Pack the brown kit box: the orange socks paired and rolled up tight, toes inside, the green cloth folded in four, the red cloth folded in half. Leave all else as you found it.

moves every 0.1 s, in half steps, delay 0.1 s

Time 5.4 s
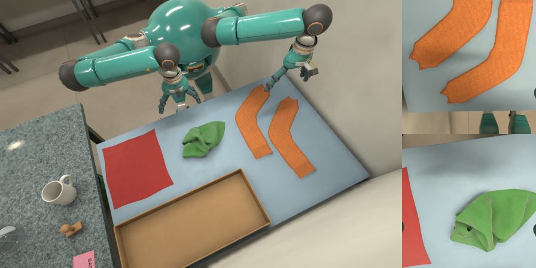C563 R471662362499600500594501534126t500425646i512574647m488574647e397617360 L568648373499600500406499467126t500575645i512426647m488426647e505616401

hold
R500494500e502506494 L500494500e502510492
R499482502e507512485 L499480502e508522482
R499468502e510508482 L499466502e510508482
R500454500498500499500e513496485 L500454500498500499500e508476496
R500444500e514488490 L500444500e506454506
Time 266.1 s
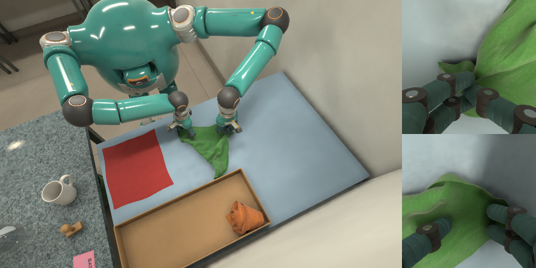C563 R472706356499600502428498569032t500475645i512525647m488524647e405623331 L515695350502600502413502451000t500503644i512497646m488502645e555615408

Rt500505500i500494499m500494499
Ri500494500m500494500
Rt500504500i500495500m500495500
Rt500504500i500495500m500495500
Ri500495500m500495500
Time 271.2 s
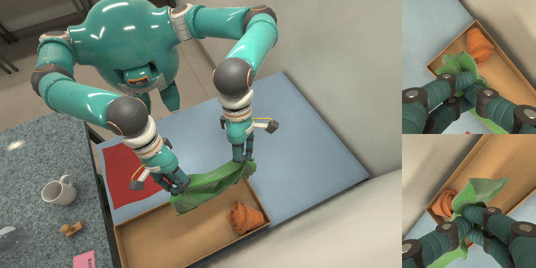C563 R479631276527590465412538529000t500493645i512503646m488504647e402597336 L520629294517593466462474411000t500503644i512497646m488502645e536597382

hold
hold
R500500500
L500500500
hold
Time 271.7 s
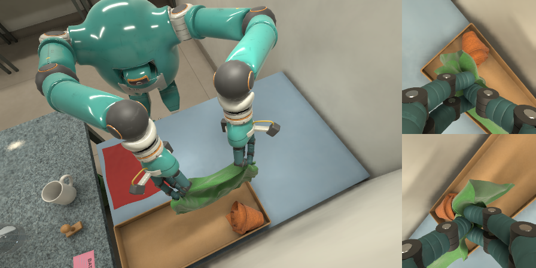C563 R480631275527589464412539529000t500493645i512503646m488504647e404598336 L521629293517592464462473412000t500503644i512497646m488502645e535598381

hold
R498510500 L498510500
R496524499 L496524501
R494544501502500502500 L494546501502500500500
R492558500503502503500 L493562503504500501500
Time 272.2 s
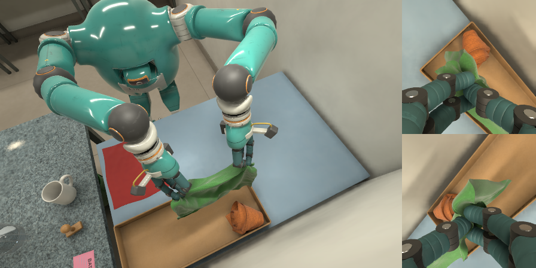C563 R479635275527589464412538529000t500493645i512503646m488504647e402599335 L520633293517592464462473412000t500503644i512497646m488502645e536598381

R488566508505500503500 L490570508506500501500
R483566519507500504500 L486568517507500504500
R480560534511500507500 L479562536511500507500
R478554552514500511500 L476554552515500507500
R480550563515500514500 L478550563517500508500
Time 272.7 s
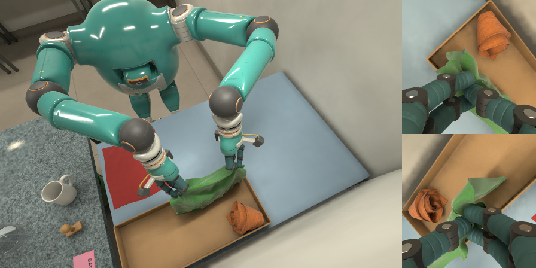C563 R475652281523593471411532532000t500493645i512503646m488504647e395605329 L516651299514595472463479410000t500503644i512497646m488502645e539605382

R483548566516500512500 L483548566517500508500
R499544569516500512500e502506500 L496544571515500507500
R514538573514500511500e519502508 L514538575515500505500
R525532578512500509500 L525532578513500505500
R530532576512500509500 L530532576513500507500
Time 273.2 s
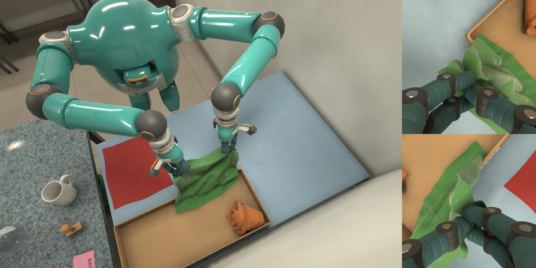C563 R474664300512598483408518535000t500493645i512503646m488503647e393607328 L515663319508599485464489407000t500503644i512497646m488502645e546608391

R530532576512500509500 L530532576513500507500
R528532574510500509500 L528532576513500505500
R518536574510500509500 L520534576511500505500
R510538574510500509500 L510538574511500505500
R504540573508500508500 L504538573511500505500
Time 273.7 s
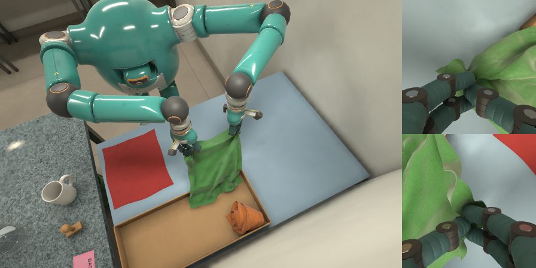C563 R480673321504600493407506537000t500493645i512503646m488503647e403611332 L522672340503600496464497407000t500503644i512497646m488502645e554610407

R500542572509500506500 L500540572511500505500
R491542568509500506500 L491542568511500505500e506496536
R482542562507500504500 L480542561509500504500
R470542553503500503500 L468540550507500504500
R457540544 L459540544505500503500
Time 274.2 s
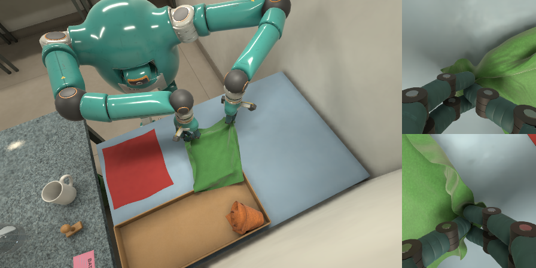C563 R478685340499600500407499537000t500493645i512503646m488503647e405616332 L519683359499600505464505407000t500503644i512497646m488502645e556610419

R450542538 L452542540505500503500
R450542538 L450542538506500501500
R458542533 L456542531506500501500
R465542529 L465540527
R475542521 L477542521
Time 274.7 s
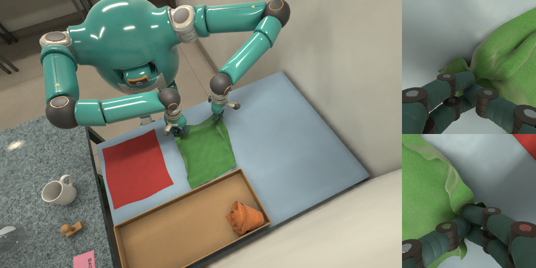C563 R465696350499600500407499537000t500493645i512503646m488503647e397619328 L506695369497599510464509407000t500503644i512497646m488502645e557614416

R485540511 L485542513
R492534506 L492532506498500500500
R497524503 L497522503
R500512502 L498512502
hold
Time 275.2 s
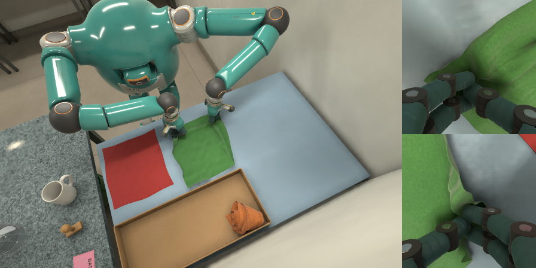C563 R462705353498600500407498537000t500493645i512503646m488503647e396624327 L503704372497599510464508407000t500503644i512497646m488502645e557618413

hold
R500500500
R498500502t500512493i500491495m500491495 L502500500t500491495i500508495m500506496
Rt500499498i500505499m500505499 L502500502t500505500i500495499m500491500
R496500501t500484500i500519500m500519500 L503500505t500518501i500481500m500480501
R493502503t500480501i500520501m500520501e496492499 L503502507t500522502i500479501m500475501
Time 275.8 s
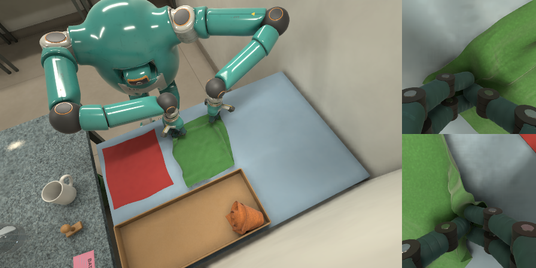C563 R462705354498600500407498537000t500492644i512505646m488505646e396624327 L503704372497599510464508407000t500505643i512496645m488499645e557618413

R491502502i500519501m500519501 L502502509t500520502i500481501m500478501
R491500502m500510500 L502500509m500487501
R493500503i500505500 L503500507
R493500503 L503502507t500501500
R493502503 L503502507
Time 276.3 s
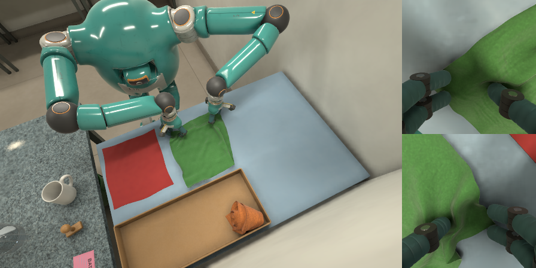C563 R460705354498600500407498537036t500473646i512526647m488526646e395623326 L504704374497599510464508407036t500527645i512474646m488474647e557617415

R493502503 L502500509
R491496504 L502496509
R491488504 L503490507
R493472503 L503472505500502500500
R497458503500498500500 L502458498500504500500
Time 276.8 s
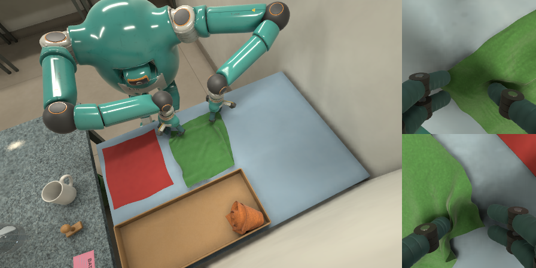C563 R457703355498600500407498537037t500472646i512526647m488526646e393623326 L505703376497599510464508407036t500527645i512474646m488474647e558617417

R506460508500488500500 L502460474498510500500
R518470512500480500500 L500472447498520500500e493494466
R529482515500472500500 L500484420498528500500e489504440
R535490516502468502500 L499492403498534500500e484512427
R537494519502466502500 L498496399496536501500e479514428
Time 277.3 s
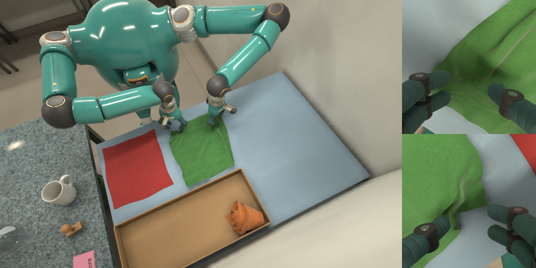C563 R462695358498600500402498520037t500472646i512526647m488526646e396618327 L505694363499600508448506415036t500527645i512474646m488474647e556614412

R537494519500464500500 L498496399496536501500e475514429
R537494517500464500500 L499494397496536499500e473514430
R537496517500466500500 L496496399496536499500e468514431
R537498517500466500500 L498500401496534499500
R537502517500468500500 L497502403494534499500
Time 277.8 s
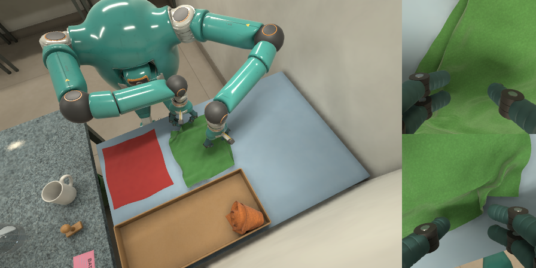C563 R472694363497600500401497487037t500472646i512526647m488526646e406619332 L504693335501600505422504437036t500527645i512474646m488474647e549618392

R533510516500470500500 L498508409496532499500
R529516515500472500500 L498512418496528501500
R522514511500478498500 L498512436496522501500
R517510508500486498500 L501508457496516499500
R507504504500492500500 L501504480
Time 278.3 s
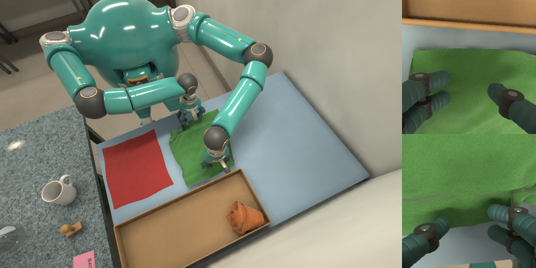C563 R480697367498600499407498462037t500472646i512526647m488526646e414622337 L504696313502600502409502459036t500527645i512474646m488474647e539624378

R502502500
L500500500500500500500
hold
hold
R498510500 L498510500500498500500
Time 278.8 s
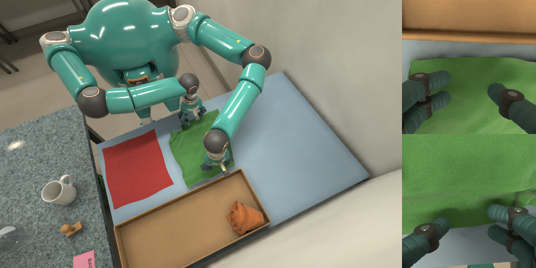C563 R480697367498600499408497460037t500472646i512526647m488526646e415622338 L504696311502600501408502461036t500527645i512474646m488474647e538624376

R498520500500498498500 L498520500500496500500
R498530502500494498500 L498532498500494500500
R496536499500494500500 L497536497498494502500
R498532500500496500500 L497532497
R500522500 L500522500500498500500
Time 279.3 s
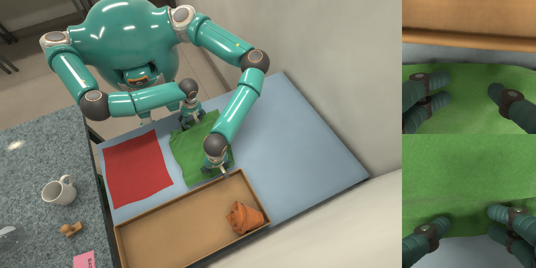C563 R480704367498600499410498457037t500472646i512526647m488526646e415626338 L503703311502600501410502457036t500527645i512474646m488474647e537627375

R500512500 L500512500500498500500
R498508500 L500506500
R498508500 L500504500
hold
Lt500501501
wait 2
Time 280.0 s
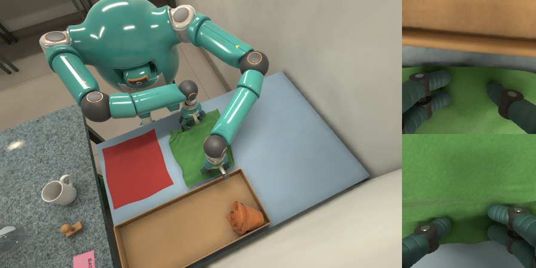C563 R480706367499600499410499457036t500473645i512526647m488526646e414627338 L503705311501600500410501456035t500526645i512474646m488474647e537629375

L502506500t500502501
Rt500499501m500500501 L502508500
hold
hold
Lt500503501
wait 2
Rt500505500i500495500m500495500 Lt500496501i500504501m500506500
L502510500t500496500i500504500
Ri500495500m500495500 Lt500495500i500505500
R498506500t500505500i500495500m500495500 Lt500495500i500505500m500506500
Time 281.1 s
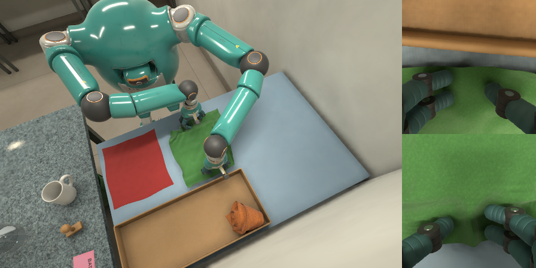C563 R480706367499600499410499457029t500477645i512522647m488522647e414627338 L503705311501600500410500456029t500524645i512477647m488478647e537629375

Ri500495500m500495500 L504508501t500495500i500505500m500506500
Rt500504500i500495500m500495500 Lt500496500i500505500
R498508498t500504500i500495500m500495500 L502510502t500496500i500505500m500506500
Rt500504500i500495500m500496500 Lt500496501i500505500m500505500
Ri500495500m500496500 Li500505500m500505500
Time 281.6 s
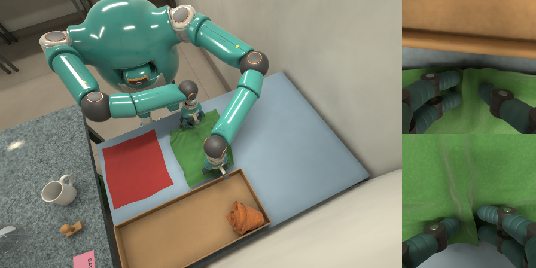C563 R480706367499600499410499457016t500483645i512516646m488515646e415627338 L503705311501600500410501456015t500517645i512484647m488486647e537629375

Rt500503500i500495500m500496500 Lt500496500i500505500m500505500
Rt500503501i500495500m500496501 Lt500495500i500505500m500505500
Rt500503501i500496500m500496501 Li500505500m500505500
Rt500503501i500496501m500496501 Lt500496501i500505500m500505500
Rt500504500i500495500m500496500 Lt500496501i500505500m500505500
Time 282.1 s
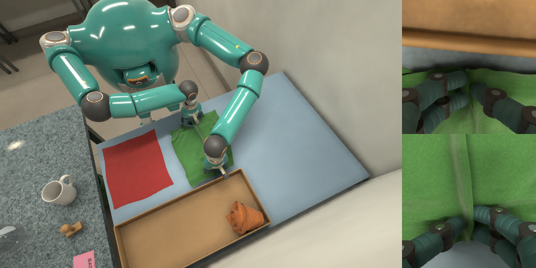C563 R480706367499600499410499457004t500488645i512509646m488509646e415627338 L503705311501600500410501456002t500510645i512491647m488493647e537629375

Rt500504500i500495500m500495500 Lt500496500i500505500m500505500
Rt500504500i500495500m500495500 Lt500501500i500505500m500506500
Rt500504500i500495500 L504510501i500506499
Rt500499500i500499499m500496500 Lt500498499i500502499m500503499
R500508500t500504498i500495498m500497499 Lt500490497i500506497m500506497
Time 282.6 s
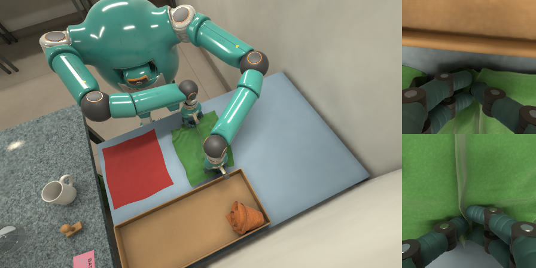C563 R480705367499600499410499457000t500491646i512505647m488504647e415627338 L503705311501600500410501456000t500511646i512495647m488497648e537629375

Rt500511495i500490496m500492496 Lt500484493i500510494m500510494
R500506500t500517492i500486494m500488494 L502508502t500481491i500513493m500514493
Rt500518491i500486493 L502508502
Rm500488494
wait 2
R500476500 L502478502
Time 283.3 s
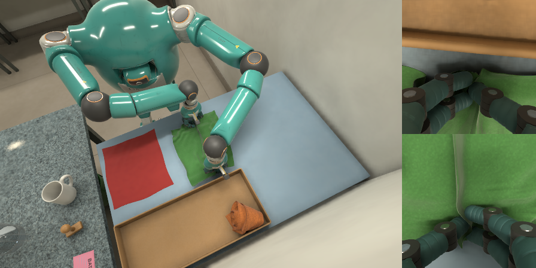C563 R480706367499600499410498457000t500491645i512504647m488503646e415627338 L503705311501600500410501456000t500508645i512495646m488497647e537629375

R500450500 L500452502
R500458500 L500458498
R498484502 L500484500
hold
hold
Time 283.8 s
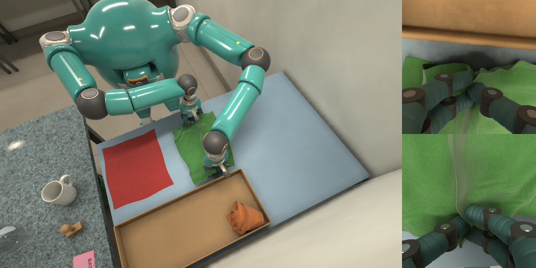C563 R480698367498600499410498457000t500492645i512504647m488503646e414623337 L503698311501600500410501456000t500508645i512495646m488498647e538626376

hold
hold
R500488502 L497488503500502500500
R499472506500502498500 L497472505
R496450509500504498500 L498452510500504502500
R491434512500504498500 L497436514500504502500
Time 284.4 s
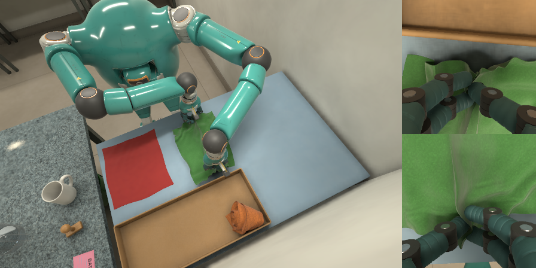C563 R479695367499600499410499457000t500492645i512504647m488503646e413621337 L503695311501600500410501457000t500508645i512495646m488498647e538624376

R485422511500496498500 L502422519500496502500
R476416505502486500500 L507416522500486500500
R468416495502474500500 L515416524500476500500
R462422485500464500500 L523422526500466500500
R458440470500454502500 L533440528502454500500e517464535
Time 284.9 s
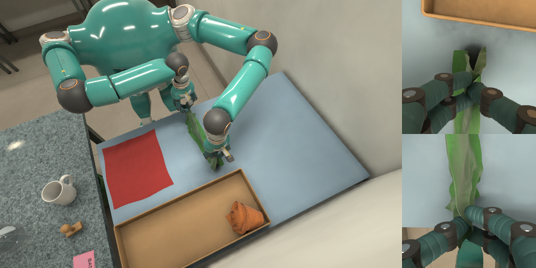C563 R474674369501600500414500449000t500492645i512504647m488503646e407610335 L504674317500600499414500450000t500508645i512495646m488498647e542615382

R455458453502446502500 L538458531502446500500
R457474437502440500500 L540474532500440500500
R463486428500438500500 L538486531500438500500
R471490420500438502500 L534490532500436500500
R479492413500436502500 L529494533500436500500
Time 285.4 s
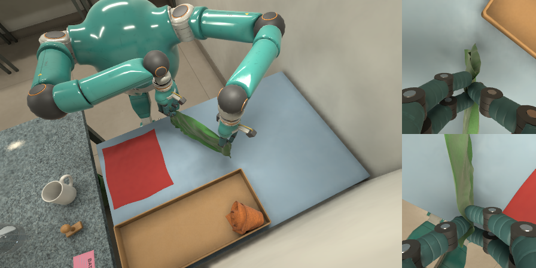C563 R463663355501600500450500414000t500492645i512504647m488503646e393608328 L514663325500600500450500414000t500508645i512495646m488498646e547608392

R488496407500436500500 L522498532500438500500
R498498401498436500500 L516498528498438500500
R508498399492440500500 L512498521494440499500
R514498401486444499500 L507496514488444497500
R520498402482448496500 L505494503484450496500
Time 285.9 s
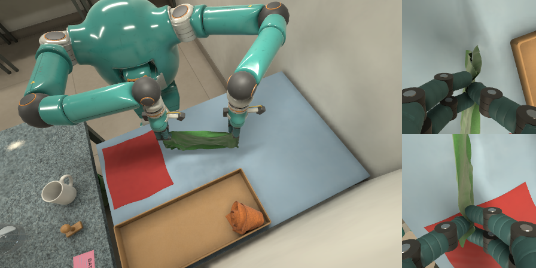C563 R461662329501600498506498400000t500492645i512504647m488503646e386611325 L520662333500600498506498400000t500507645i512495646m488499646e551607402

R524496403480454496500 L504492491480456496500e502488517
R522494402479468495500 L506492462479470493500
R521492400477482493500 L511492435479484491500
R519494400477492491500 L514494413481494492500
R517494399477498491500 L518496404481498492500
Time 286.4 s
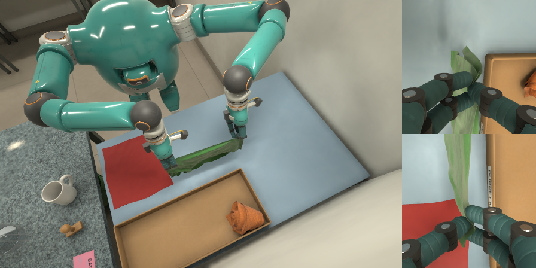C563 R467661301508598482539481410000t500492645i512504647m488503646e389612326 L522660325508598481538480410000t500507645i512495646m488499646e551606403

R514492401477500491500 L518496402479500491500
R515492407479500491500 L517494407479500491500e477502456
R512496427483500492500 L512496427483500492500
R507496450487500493500 L509496451489500493500
R504496474493500496500 L506498475
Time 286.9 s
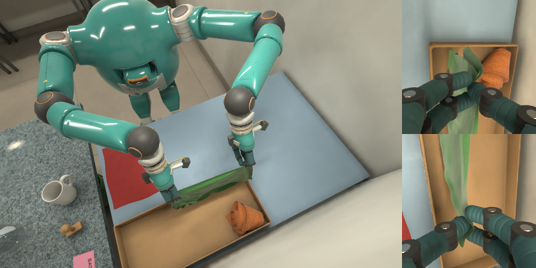C563 R471659276515593466538463415000t500492645i512504647m488503646e395613328 L526658300515593465537462415000t500507645i512495646m488499646e546607390

hold
hold
hold
hold
hold
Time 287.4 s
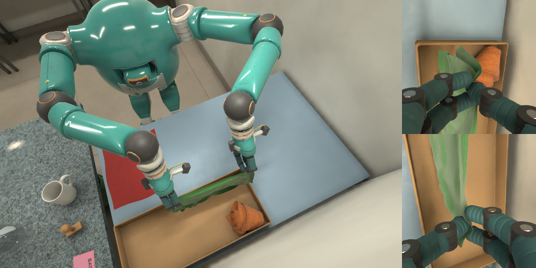C563 R472659273517591463537459417000t500492645i512504647m488503646e395613328 L526658297516592463537460416000t500507645i512495646m488499646e545608388

R500514502502502500500 L502516502502500500500
R501532504505502503500 L499534504503500503500
R501552515509502504500 L495552511509502504500
R498562526513500505500 L491564523515502505500
R492558543517500508500 L485560540517500508500
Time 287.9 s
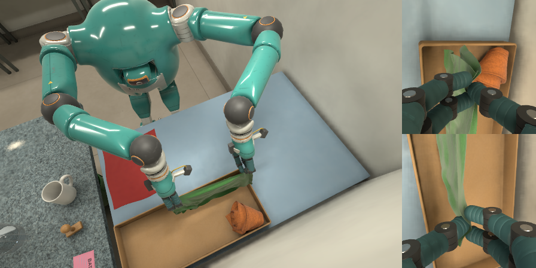C563 R472665274514593466537463415000t500492645i512504647m488503646e397616328 L526664298515593466537463415000t500507645i512495646m488499646e545610388

R487550559521500509500 L483550558519500508500
R486542569521500509500 L485542568521500509500
R490542572521500509500 L488540569523500509500
R498540571523500509500 L495540569522500511500
R505540569524500510500 L501540568522500511500
